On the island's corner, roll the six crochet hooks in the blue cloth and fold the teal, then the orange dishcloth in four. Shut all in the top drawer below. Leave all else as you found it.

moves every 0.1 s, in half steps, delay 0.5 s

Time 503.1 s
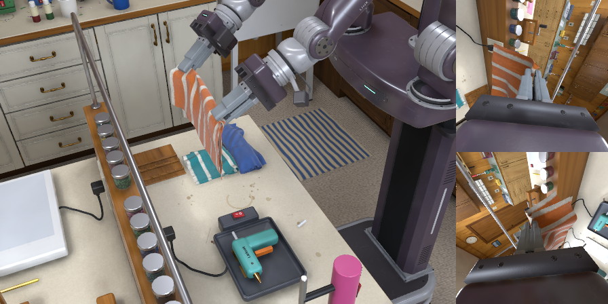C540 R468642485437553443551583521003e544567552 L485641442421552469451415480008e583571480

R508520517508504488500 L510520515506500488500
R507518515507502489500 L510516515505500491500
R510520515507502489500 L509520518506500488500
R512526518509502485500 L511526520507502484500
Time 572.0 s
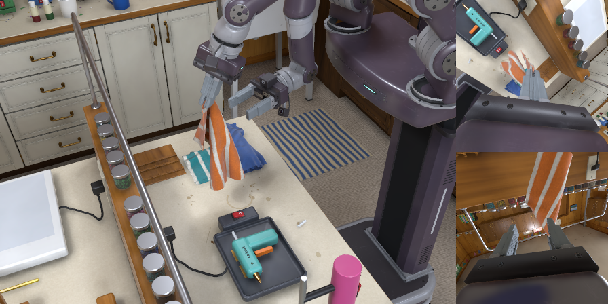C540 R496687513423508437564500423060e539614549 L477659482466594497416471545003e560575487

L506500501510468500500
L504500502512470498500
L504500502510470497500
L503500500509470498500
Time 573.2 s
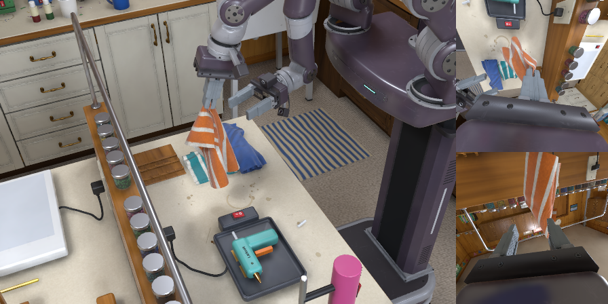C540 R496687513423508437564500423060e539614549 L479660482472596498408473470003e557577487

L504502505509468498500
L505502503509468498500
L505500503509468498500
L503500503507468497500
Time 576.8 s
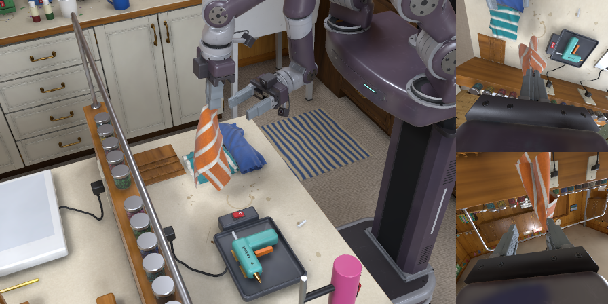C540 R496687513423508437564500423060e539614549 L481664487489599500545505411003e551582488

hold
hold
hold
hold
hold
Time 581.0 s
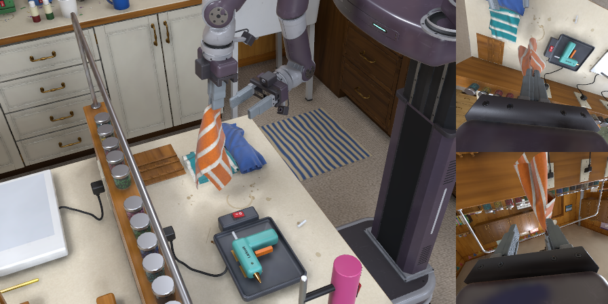C540 R497688514429508430570500429057e533615552 L483665487493600501552504415003e537560488

R511502507500482500500 L517502505504484492500
R511502507500480500497 L518502503504484492500
R508500507500480500500 L518504503504484492500
R508500507500480500500 L518504503505486491500
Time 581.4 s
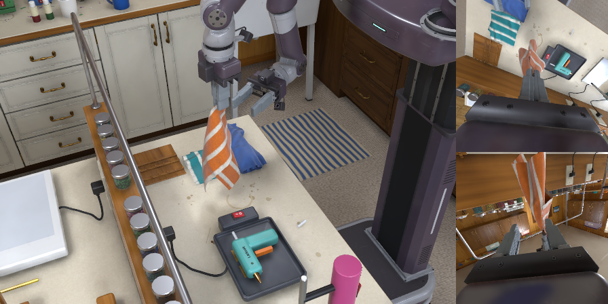C540 R498688516440509420580500440053e528616561 L486666488499600503562503421003e537561487

R509502505500480500500 L517502502507490492500
R508502504500482500500 L515502503508492494500
R509502505500482500500 L517502505509492492500
R509500505500480500497 L518504503509494492500
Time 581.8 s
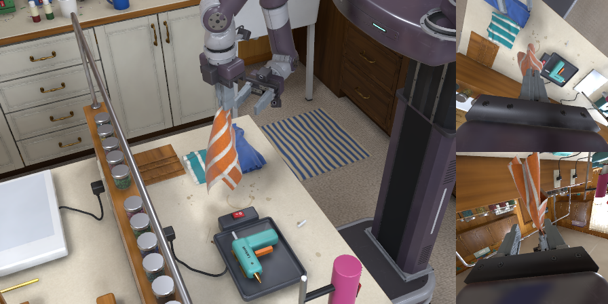C540 R500689518452508413588500452050e525616568 L489667489505600506571501429003e536562487

R508500504500480500500 L518504503509494492500
R508500504500482500500 L518504503509494492500
R509502505500482500500 L518504503509494492500
R509502505501482502500 L518504503509494492500
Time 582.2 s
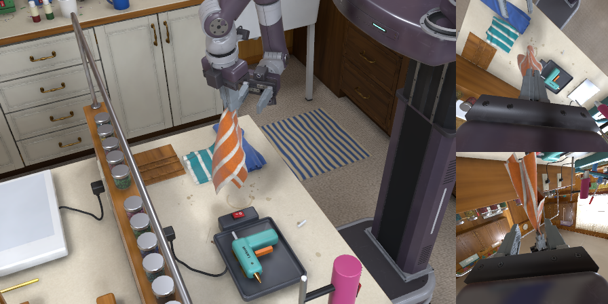C540 R502690519464508407593500464050e523617574 L492668490510599512575500434003e536563485

R508500504501482502500 L518504503509494492500
R508500504500480500497 L518504503509494492500
R508500504502480499500 L520504502509494492500
R507500505500482500500 L517504502508494494500
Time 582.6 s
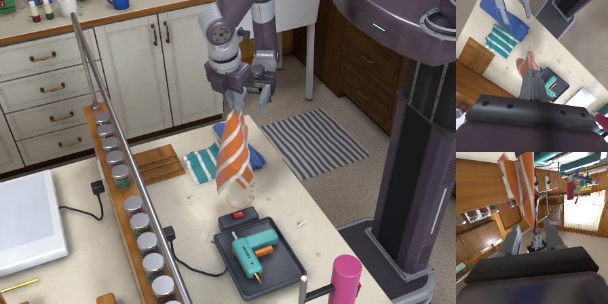C540 R503690520478508403598500478047e521618578 L495669491515597519578500438003e535564483

R504500502500490500500 L511502501505496496500
hold
hold
R503498500
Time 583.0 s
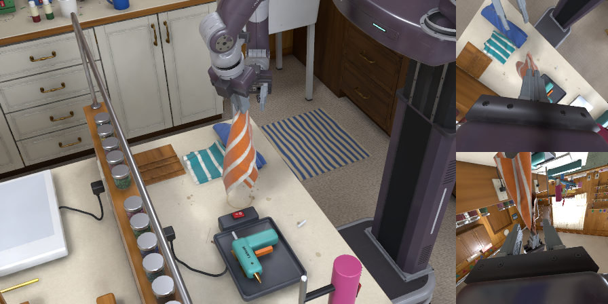C540 R504691521492509401600500492044e519618580 L499670492520594527581500441003e535566481

hold
hold
hold
hold
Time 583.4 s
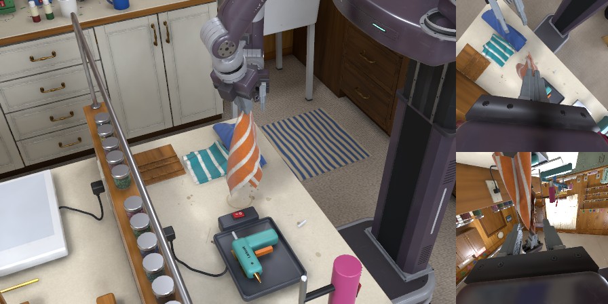C540 R505691521497509400600500497044e518619580 L500671492521593529582500443003e535567480

hold
hold
hold
R503498497 L506498498
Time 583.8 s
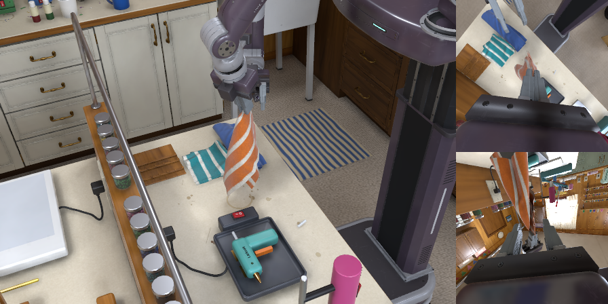C540 R505691522497509400600500497044e518619580 L500671492521593529582500443003e535567480

hold
L503498497
hold
hold
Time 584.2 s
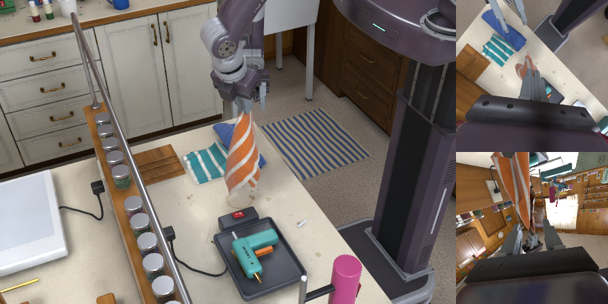C540 R505691522497509400600500496044e518619580 L500671492521593529582500443003e535567480

hold
hold
hold
R502492486507500499496
R500486474512500498493
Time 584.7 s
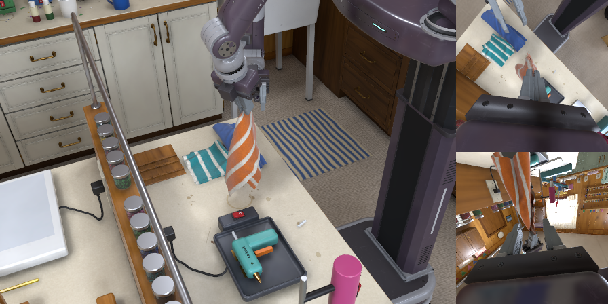C540 R505691521497509400600500496044e518619580 L500671492521593529582500443003e535566480

R502486470513500497500
R502488470515500496496
R502488473515498496500
R500490474515498496497
R501492476515500496500
R500494477513500497496
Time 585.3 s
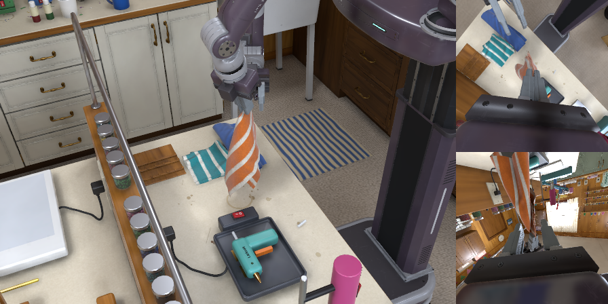C540 R504689517496515401600499496037e518613576 L500671492521593529582500443003e535567480

R501496479513500497500
R502498480512500496500
R502498483509500498500
R502498483
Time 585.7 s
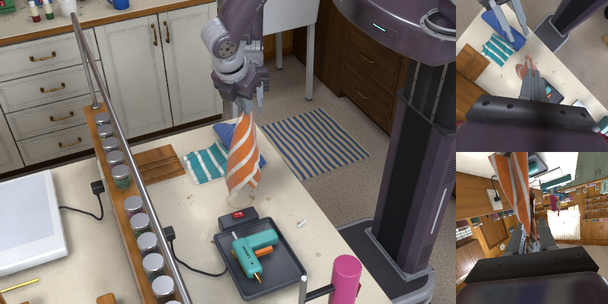C540 R504688511498527404600496496030e518605570 L500671492521593529582500443003e535567480

R502498483
R502498486
R502500486
R502500486
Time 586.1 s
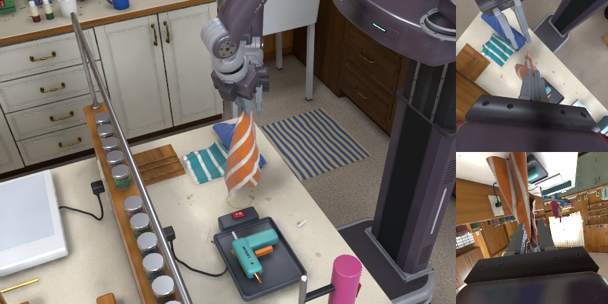C540 R504687507498535406600494496026e518600566 L500671492521593529582500443003e535566480

R502500486
R503502488
R501502489
R501502489
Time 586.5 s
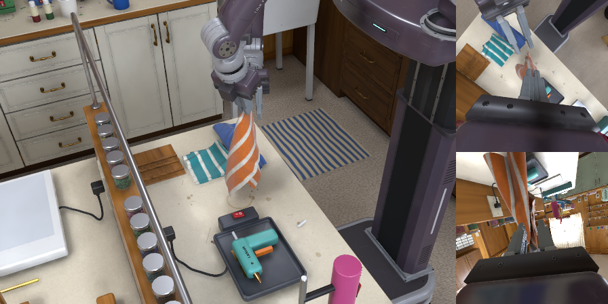C540 R504688504498535406600494496026e519600563 L500671492521593529582500443003e535566480

R502504490
R504508492
R502508493
R502508493
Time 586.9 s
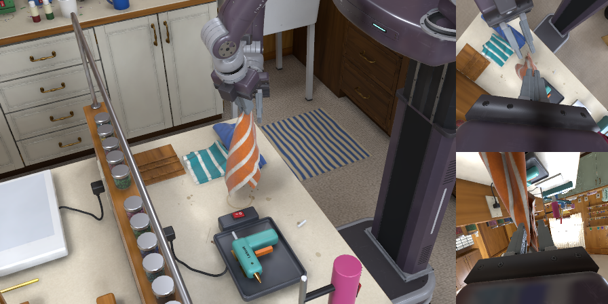C540 R504688501498535406600494496026e519601561 L500671492521593529582500443003e535566480

hold
hold
hold
hold
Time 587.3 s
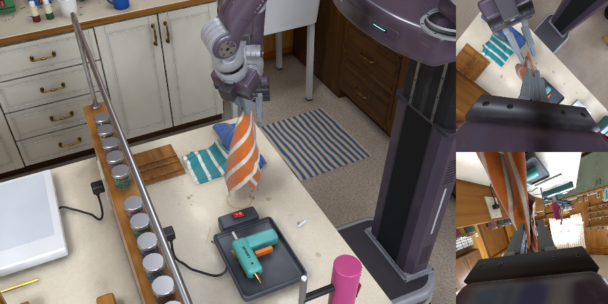C540 R504690499498535406600494496026e519603559 L500671492521593529582500443003e535566480

hold
R503498500500500500493
hold
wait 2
R500498500500500500493
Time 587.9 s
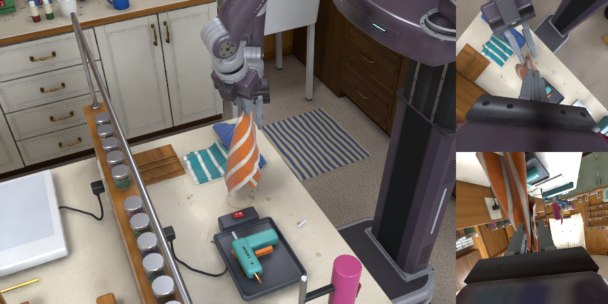C540 R504691498498535406600494496026e519604559 L500671492521593529582500443003e535566480

hold
R503500500
hold
R503498500500500500496
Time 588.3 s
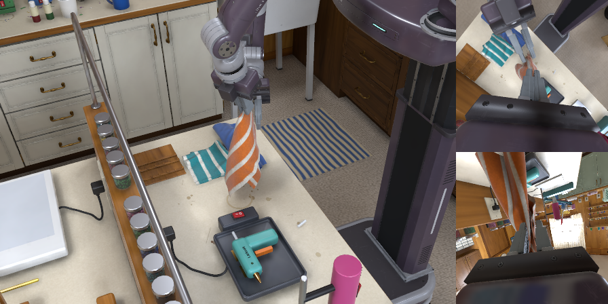C540 R504691498498535406600494496019e519604559 L500671492521593529582500443003e535566480

hold
hold
hold
R503498500500500500497
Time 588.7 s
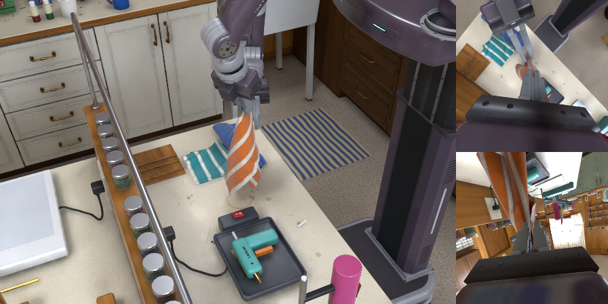C540 R504691498498535406600494496012e519604559 L500671492521593529582500443003e535566480

hold
hold
hold
R502498499500500500497
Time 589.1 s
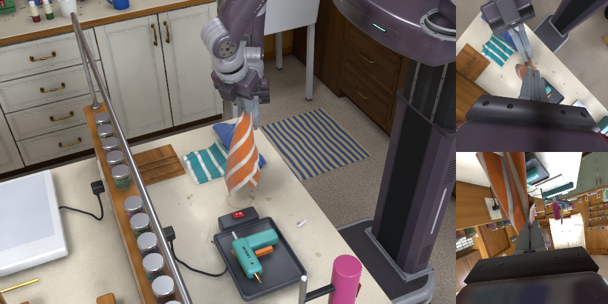C540 R504691498498535406600494496006e519604559 L500671492521593529582500443003e535566480

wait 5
R499496498496500501500 L500496503497492503500
R495496497490498503500 L498494504491486505500
R493496495488498504500 L498492504489486506500
R493494495490500503500 L497490505491486508500
R492494496490500503500 L497490505491484508500
R492494496490498503500 L498492504489484506500
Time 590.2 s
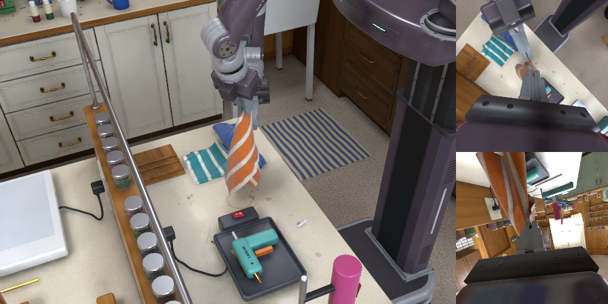C540 R504691498498535406600494496003e519604559 L500671492520593529582500443003e535566480

R493494495490498503500 L497492503489484506500
R491492495490498503500 L498492501489484506500
R492494496488500502500 L498492501489486506500
R492494496488500504500 L500492503489484506500
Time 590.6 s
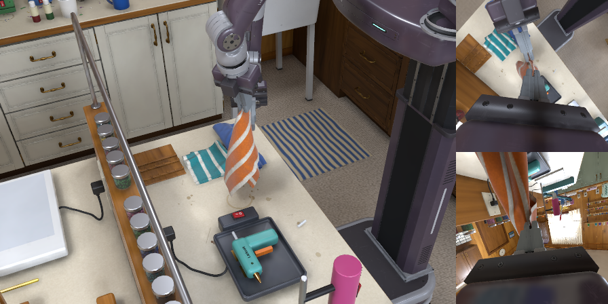C540 R502690497499527404600496497003e518608559 L499669493513596524588500453003e537561483

R493492495488498504500 L498492501489484506500
R493492495490498503500 L500494500492486506500
R492494496492500506500 L500492500493486508500
R491494495495500509500 L500492500496486511500
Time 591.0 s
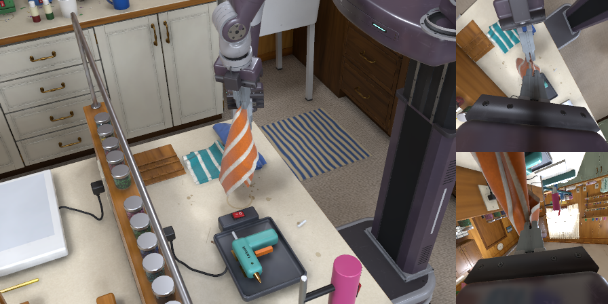C540 R499689496500519402600497499003e518613560 L498668493506598518593500464003e539558485

R491492495496498514500 L498492501497486512500
R492494496497498512500 L498492501496486511500
R490494498497498512500 L500492500498488510500
R490492498494498512500 L498492501499488511500
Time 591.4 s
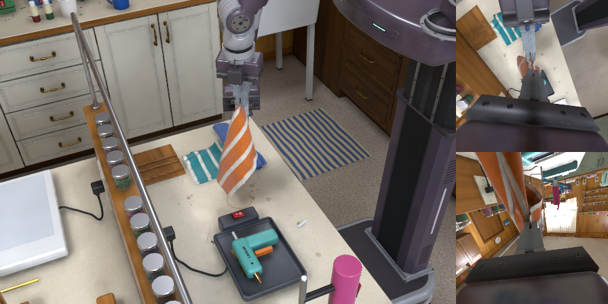C540 R497688495500511401600500500003e517617560 L497667493500599511597503474003e541555488

R493492498494498512500 L501494502497486512500
R493492498497498512500 L500492500497486512500
R490490498497498512500 L500492500496486511500
R490490498496498514500 L500494500496486511500
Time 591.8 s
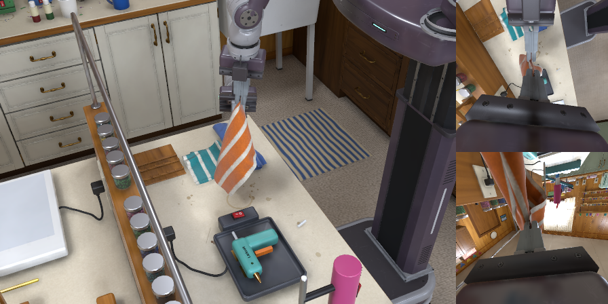C540 R495687494501508400600508501003e517618560 L496665494491599508598510484003e543552489

R490490498494498512500 L500496500496486511500
R492490499496498511500 L502494499497488512500
R490490498497500515500 L501494502500494516500
R490490498499502518500 L501494502501500517500
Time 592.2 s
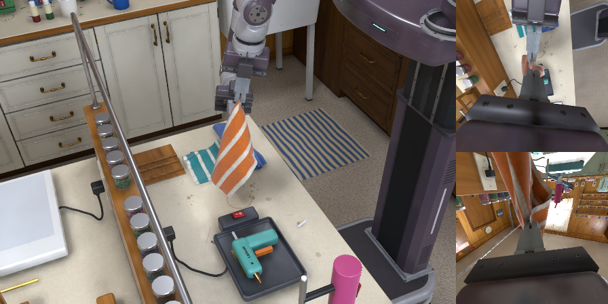C540 R492685494502505400598517502003e517620560 L496664494482598505598518494003e545549490

R490490498501502520500e507500502 L502494499501502520500
R488490497502502522500 L503494497500502523500
R488488497500502523500 L506494498499500521500
R489486499499502521500 L506494498501500520500
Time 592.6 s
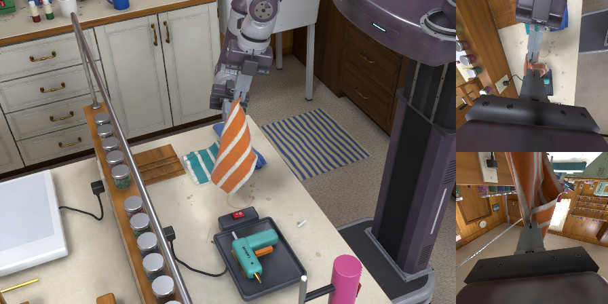C540 R490684493503502400596527503003e516621561 L495663494473596501596527503003e546548492

R490488500501502520500 L504496499501502520500
R490488500501502520500 L504494499499502521500
R492486499499502521500 L506494498499502521500
R494486502499502521500 L507496499501502520500
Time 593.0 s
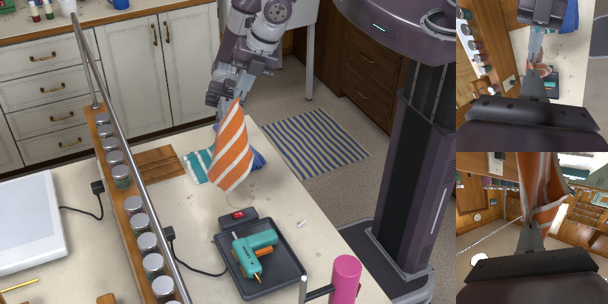C540 R487682493501502400591541502003e517620561 L495663493459591501591541502003e548547491

R497488503501500520500 L506496501502500522500
R497488503502500519500 L507496502501500520500
R497488503501500520500 L505496503501500520500
R497488503501500520500 L507498502501500520500
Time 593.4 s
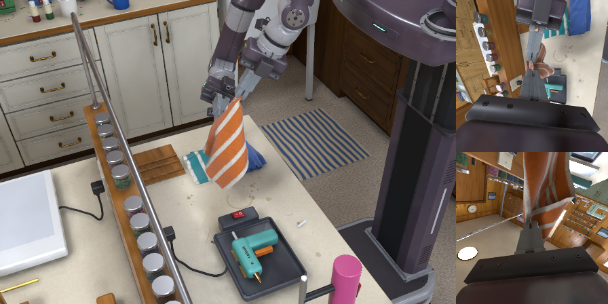C540 R484680493500502400584554501003e517619561 L496662493446584501584554501003e548548491

R500488503501500520500 L507498502502500519500
R500488503501500520500 L508498504502500522500
R500486503501500520500 L510500502502500522500
R498486504502500519500 L511500504501502520500
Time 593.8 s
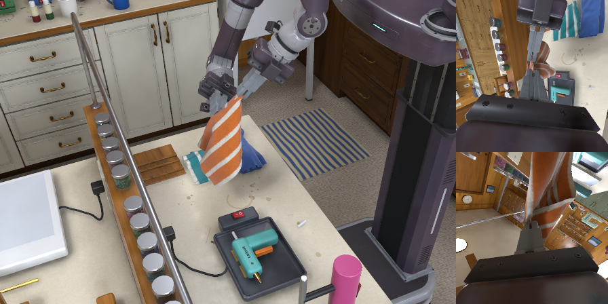C540 R483677493499502400575566501003e517617562 L497661493434575502575566501003e547551491

R498488504502500519500 L511500504501502520500
R500488503502500519500 L509502505502500519500
R501494502500500513500 L507500502502500512500
hold
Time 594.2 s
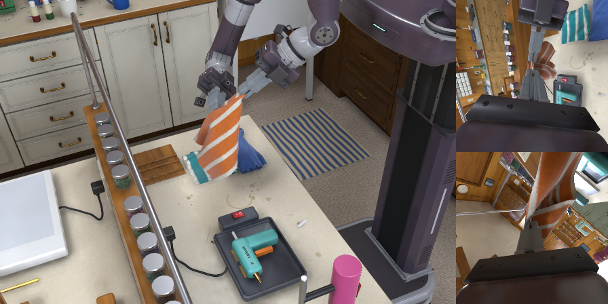C540 R482675494498503400564577501003e518615563 L498661494423564503564576501003e545556492

R503498500
hold
hold
hold
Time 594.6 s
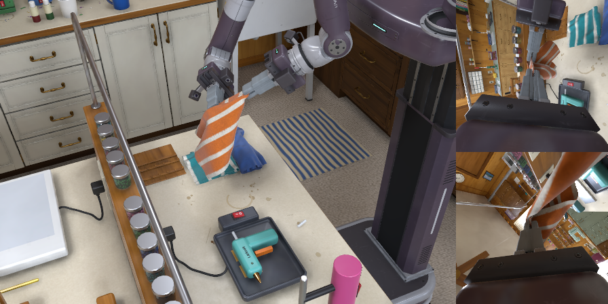C540 R481673494498504400553585502003e518613563 L499662494416554504554584502003e543563492

hold
hold
hold
hold
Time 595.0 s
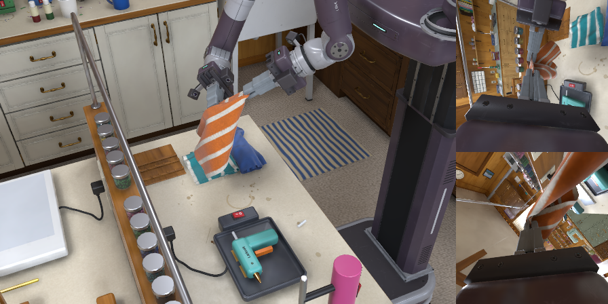C540 R481673495498503400553585502003e518613563 L499662494415553504553585502003e543563492

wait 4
R504496502505506503500 L506500498504504505500
R507492505511510507500 L509500498509506508500
R509490505512510508500 L512500496509508508500
R509492505509510508500 L512500496509510508500
R509492505509512508500 L512502496512510508500
R508492507512512508500 L509502495512510508500
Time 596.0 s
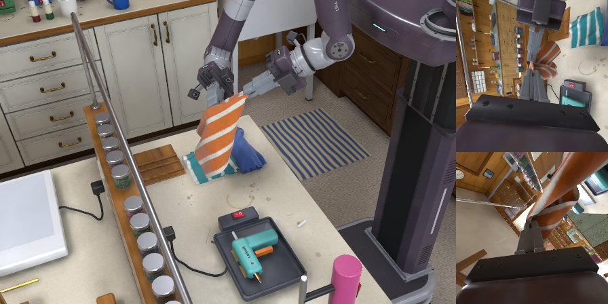C540 R481673495497504400552585502003e518613563 L499662494415553504553585502003e543563492

R508494507512512508500e510464497 L509500495510510510500e501514476
R511494507512512508500 L512500496510508510500
R511494507512510508500 L510500497510510510500
R508494507509510508500e508472494 L510502497511510507500e502514478
